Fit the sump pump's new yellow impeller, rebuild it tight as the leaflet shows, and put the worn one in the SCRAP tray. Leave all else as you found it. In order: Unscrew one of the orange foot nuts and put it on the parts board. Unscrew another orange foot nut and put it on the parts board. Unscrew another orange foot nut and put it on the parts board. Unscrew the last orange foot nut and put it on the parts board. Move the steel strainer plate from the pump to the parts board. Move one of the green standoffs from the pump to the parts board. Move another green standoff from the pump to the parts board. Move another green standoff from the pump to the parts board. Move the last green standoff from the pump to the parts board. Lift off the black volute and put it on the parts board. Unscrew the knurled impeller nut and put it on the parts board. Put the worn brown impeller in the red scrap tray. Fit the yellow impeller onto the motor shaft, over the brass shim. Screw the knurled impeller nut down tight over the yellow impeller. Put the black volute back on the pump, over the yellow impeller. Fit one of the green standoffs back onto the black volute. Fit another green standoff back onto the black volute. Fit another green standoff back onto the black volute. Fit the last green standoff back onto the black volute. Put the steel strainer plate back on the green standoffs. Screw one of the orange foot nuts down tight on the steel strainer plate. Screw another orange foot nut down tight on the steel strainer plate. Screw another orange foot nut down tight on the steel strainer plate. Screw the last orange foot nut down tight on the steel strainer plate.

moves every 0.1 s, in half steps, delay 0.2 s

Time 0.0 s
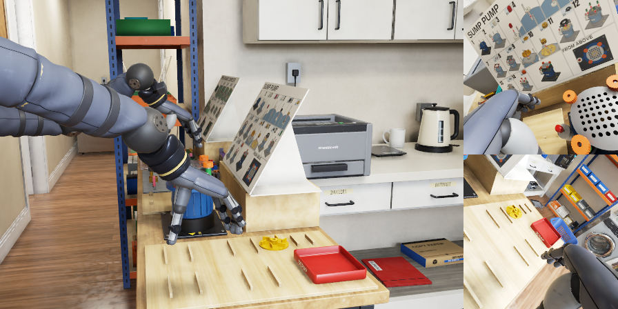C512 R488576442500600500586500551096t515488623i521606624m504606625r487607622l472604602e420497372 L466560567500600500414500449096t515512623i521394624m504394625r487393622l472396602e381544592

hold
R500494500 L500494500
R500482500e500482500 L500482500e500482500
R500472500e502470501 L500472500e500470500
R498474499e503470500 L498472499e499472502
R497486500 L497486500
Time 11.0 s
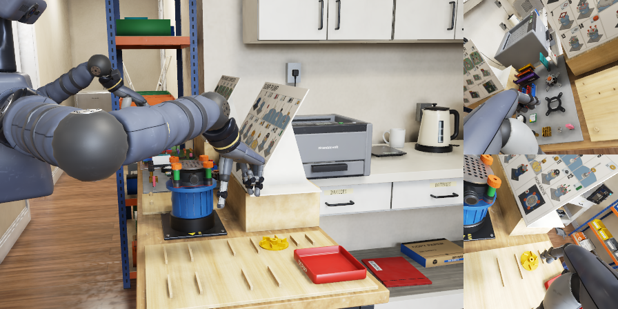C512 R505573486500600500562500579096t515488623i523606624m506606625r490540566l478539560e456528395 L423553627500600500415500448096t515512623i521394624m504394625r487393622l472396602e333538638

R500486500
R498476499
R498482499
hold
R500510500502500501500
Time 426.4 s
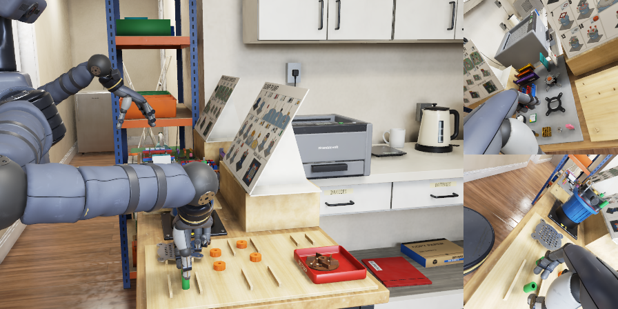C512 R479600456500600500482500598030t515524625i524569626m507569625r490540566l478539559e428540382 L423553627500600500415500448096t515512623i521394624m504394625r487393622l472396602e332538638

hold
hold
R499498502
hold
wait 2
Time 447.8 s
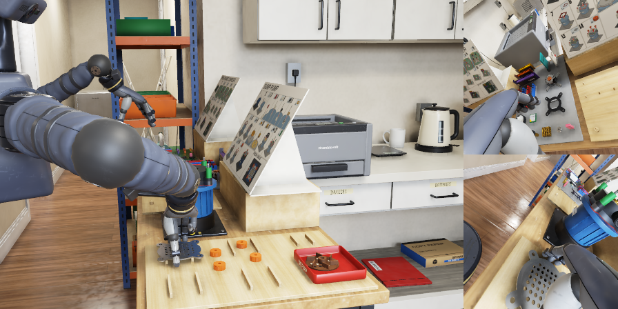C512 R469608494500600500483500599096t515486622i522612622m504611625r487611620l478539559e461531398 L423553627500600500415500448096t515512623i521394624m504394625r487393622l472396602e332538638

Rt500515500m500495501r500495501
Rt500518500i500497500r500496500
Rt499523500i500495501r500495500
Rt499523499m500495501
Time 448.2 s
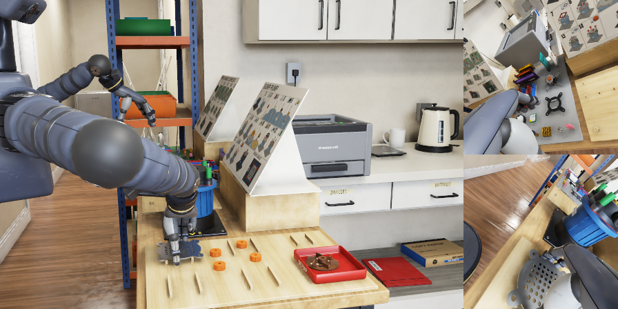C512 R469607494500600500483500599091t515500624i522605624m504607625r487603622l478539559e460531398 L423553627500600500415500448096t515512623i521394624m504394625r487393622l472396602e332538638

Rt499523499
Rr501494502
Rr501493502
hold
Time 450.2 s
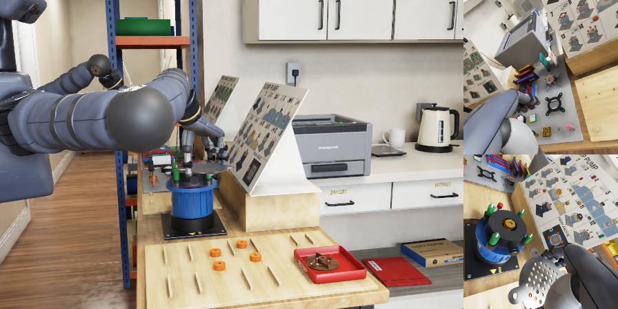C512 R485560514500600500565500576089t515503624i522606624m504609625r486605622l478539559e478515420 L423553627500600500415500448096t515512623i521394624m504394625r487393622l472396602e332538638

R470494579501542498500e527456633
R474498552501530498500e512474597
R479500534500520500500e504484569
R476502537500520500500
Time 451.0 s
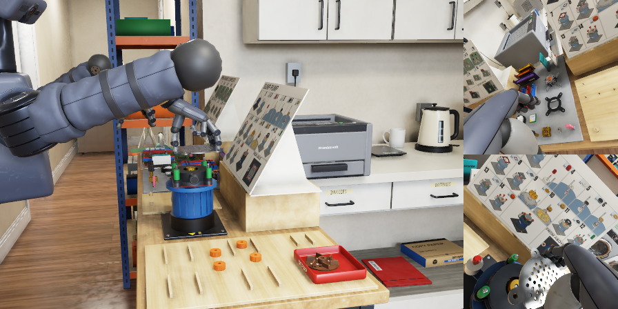C512 R475558544501600499596499529089t515503624i522606624m504609625r486605622l478539559e486503467 L423553627500600500415500448096t515512623i521394624m504394625r487393622l472396602e333538638

R497522503
R501512498
hold
R497498500
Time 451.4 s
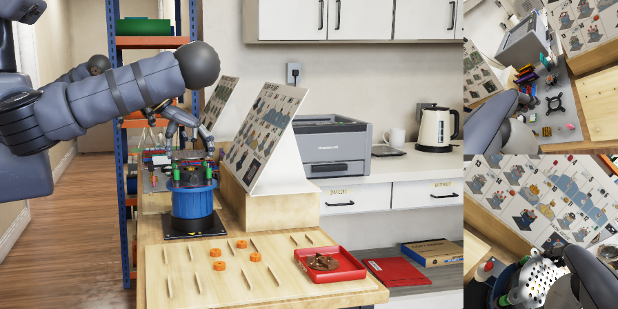C512 R473563548501600499598499519089t515503624i522606624m504609625r486605622l478539559e486504473 L423553627500600500415500448096t515512623i521394624m504394625r487393622l472396602e333538638

hold
R500500500
R501506498
R500514497498500499500
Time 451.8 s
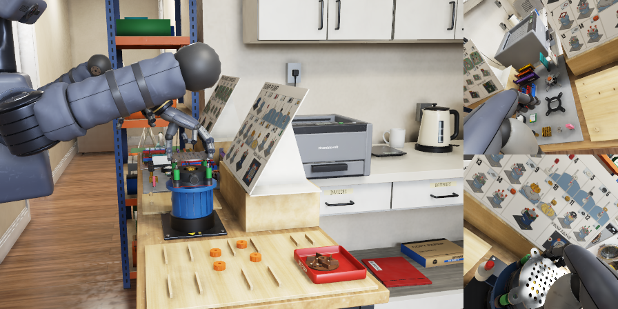C512 R472563548501600499598499519089t515503624i522606624m504609625r486605622l478539559e486504473 L423553627500600500415500448096t515512623i521394624m504394625r487393622l472396602e332538638

R500514497
R500510500
R500506500
R500506500
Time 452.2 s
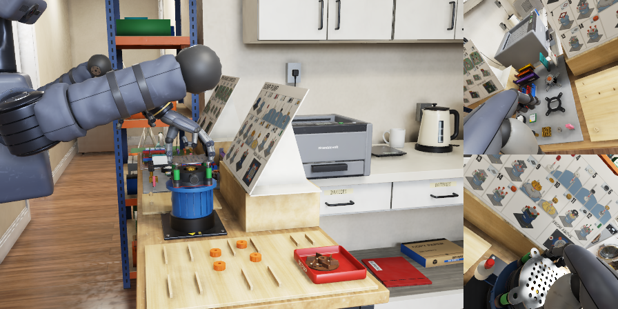C512 R473566548502600498598499519089t515503624i522606624m504609625r486605622l478539559e486506474 L423553627500600500415500448096t515512623i521394624m504394625r487393622l472396602e332538638

R498506499
R498506499e499496502
R500502500
hold
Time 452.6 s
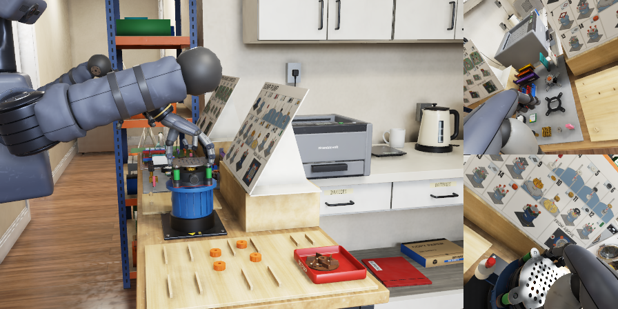C512 R472567548501600498598499519089t515503624i522606624m504609625r486605622l478539559e486506474 L423553627500600500415500448096t515512623i521394624m504394625r487393622l472396602e332538638

hold
R500506500
R500512500
hold
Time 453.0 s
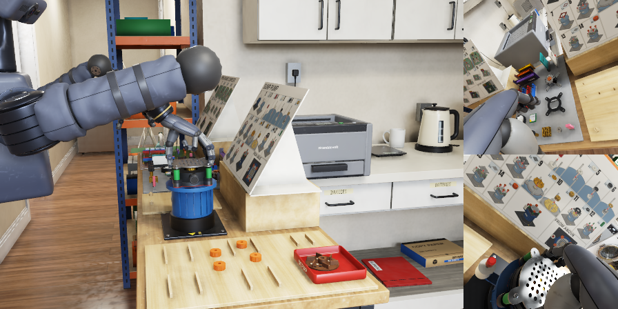C512 R473568548502600498598499519089t515503624i522606624m504609625r486605622l478539559e486506474 L423553627500600500415500448096t515512623i521394624m504394625r487393622l472396602e332538638

R498502499
hold
Rt498521499m500494501
Rt497521499
Rt496521499
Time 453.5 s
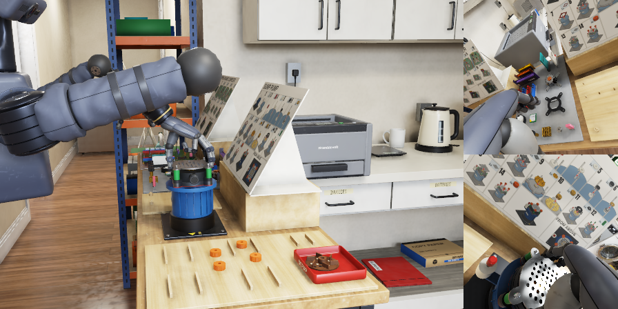C512 R472569548502600498598499519089t514503624i522606623m503609625r486605622l478539559e486507475 L423553627500600500415500448096t515512623i521394624m504394625r487393622l472396602e332538638

Rt495521499
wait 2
Rt504494501i501506498m500503500r499506498
Rt508495501m500504499r499509497
Rt508498501i501504498m500505499r499509497
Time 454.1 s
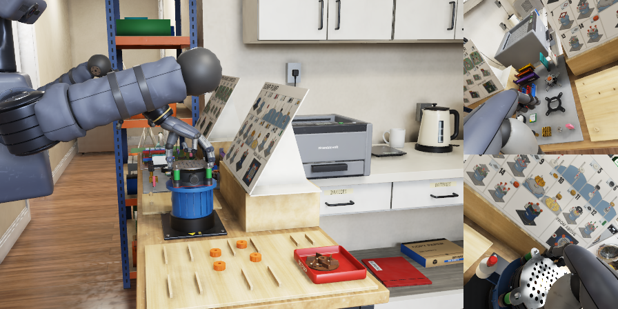C512 R472569548502600498598499519090t513503624i522606623m503610625r486606622l478539559e486507475 L423553627500600500415500448096t515512623i521394624m504394625r487393622l472396602e332538638

Rt503493500i500504498m500501500r500503499
R500500500t497491498i499502499m500499500r501498501
Rt496490498i499497502m501498501
Rt496492498i499496502m501498500r501498501
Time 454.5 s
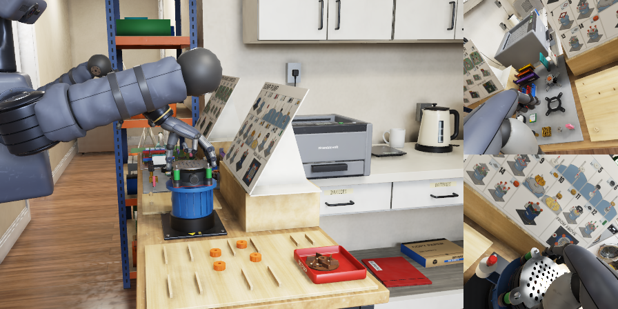C512 R472569548502600498598499519096t520496625i523613621m503614624r485614619l478539559e486507475 L423553627500600500415500448096t515512623i521394624m504394625r487393622l472396602e332538638

Ri500498501
Ri500501500
Ri500504498
Ri500504498
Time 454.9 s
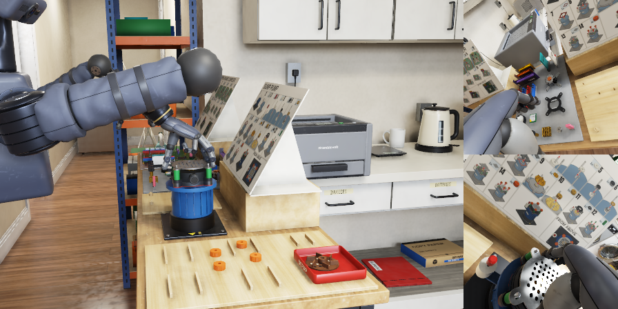C512 R472569548502600498598499519096t515486622i522609623m504611625r487612620l478539559e486507475 L423553627500600500415500448096t515512623i521394624m504394625r487393622l472396602e332538638

R500500500i500502499
R500498500i500500501
R500482500
R500464500
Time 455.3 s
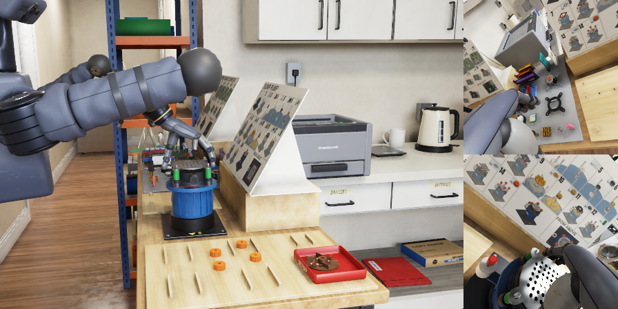C512 R472569548502600498598499519096t515486622i522613621m504611624r487612620l478539559e486507475 L423553627500600500415500448096t515512623i521394624m504394625r487393622l472396602e332538638

R500460500
R500466500
R500480500
R500492500
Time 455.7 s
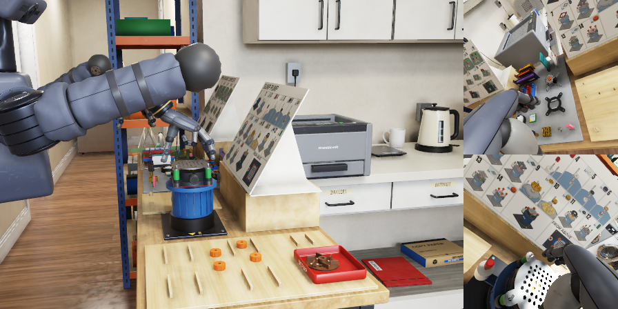C512 R472562548502600498598499519096t515486622i522611622m504611624r487612620l478539559e485503473 L423553627500600500415500448096t515512623i521394624m504394625r487393622l472396602e332538638

hold
hold
Rt500502501i502495502m502495501r501475502l501500501
Rr502436481
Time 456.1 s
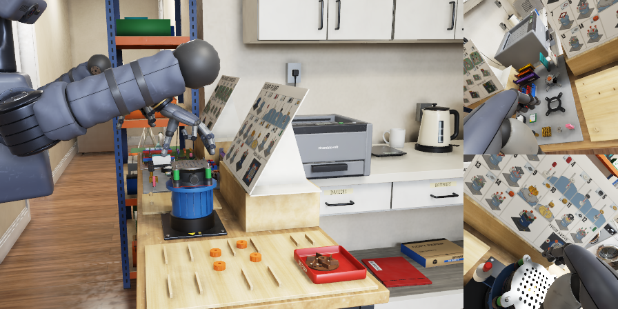C512 R472561548502600498598499519096t515486622i522611622m504611624r487612620l478539559e485503473 L423553627500600500415500448096t515512623i521394624m504394625r487393622l472396602e332538638

Rr503435447
Rr503463447
hold
hold
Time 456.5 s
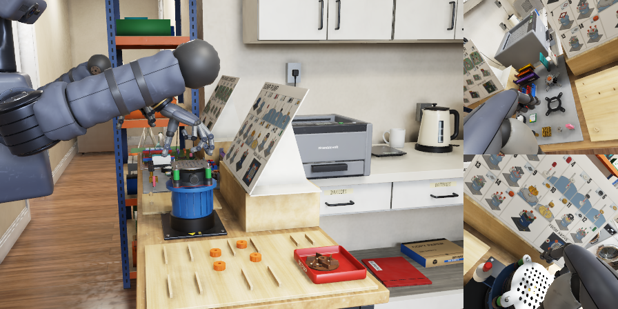C512 R472561548502600498598499519096t515488623i523604625m506607625r490541583l479539560e485503473 L423553627500600500415500448096t515512623i521394624m504394625r487393622l472396602e332538638

Rr500500498
hold
hold
R504490493500490500500t500508502i500496501m500496500
R506480484500478500500t500516502i500488501m500488500
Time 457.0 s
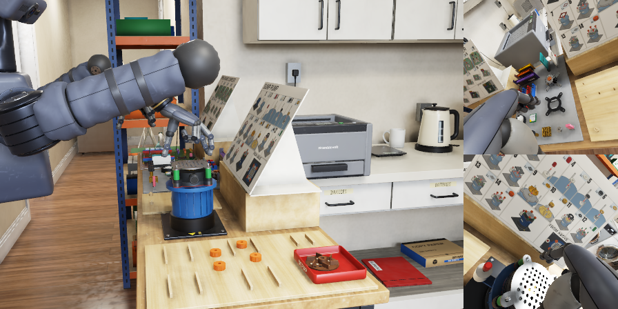C512 R472561548502600498598499519096t515488623i523604625m506606625r490540567l479539560e485503473 L423553627500600500415500448096t515512623i521394624m504394625r487393622l472396602e332538638

R510480469501474498500t500514501i500490500m500488500
R515486458501472498500t500509500i500494499m500488500e503498422
R515494460502478501500t500508499i500493499m500488500
R513500466502482501500t500510500i500490500m500488500
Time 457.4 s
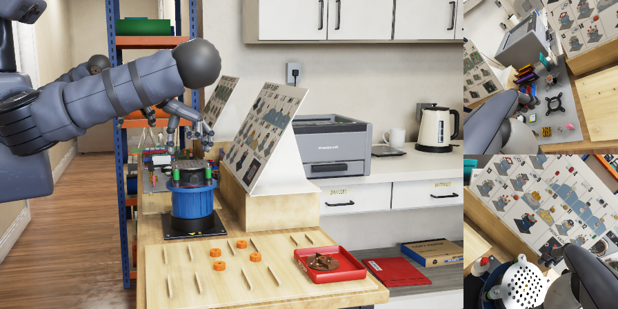C512 R475557542503600499593498537073t515504625i523591626m506593625r490540567l479539560e486502461 L423553627500600500415500448096t515512623i521394624m504394625r487393622l472396602e332538638

R519504450500474500500t500510500i500490500m500488500
R528506427500462500500t500503500i500491500m500495500
R536516402502448501500t500502500i500496500m500496500
R542528389503438500500t500502500i500497500e434566315
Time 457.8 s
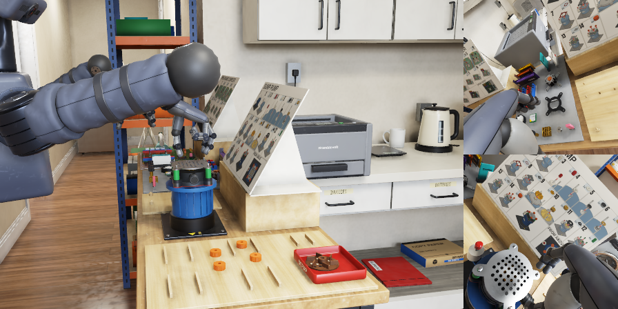C512 R479558531502600499583498556050t515514625i523579626m506579626r490540567l479539560e485508440 L423553627500600500415500448096t515512623i521394624m504394625r487393622l472396602e332538638

R538542396501436498500t500503500m500498500e419560342
R531552411500440500500t500505499i500496499m500496499r500501499l500500499
R529562425502442501500t500502500i500499500m500499500l499500500
R527578437503442500500
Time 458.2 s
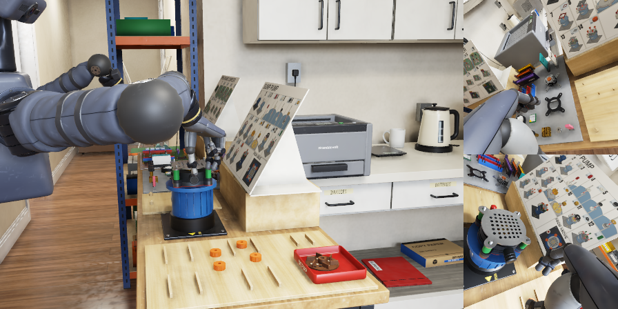C512 R486566508502600502549498587044t515517625i523576626m506576625r490540567l479539560e469522406 L423553626500600500415500448096t515512623i521394624m504394625r487393622l472396602e332538638

R524592444501442498500t500499500
R518604457500444500500l501500500
R510606472500446500500
R506584487501456498500
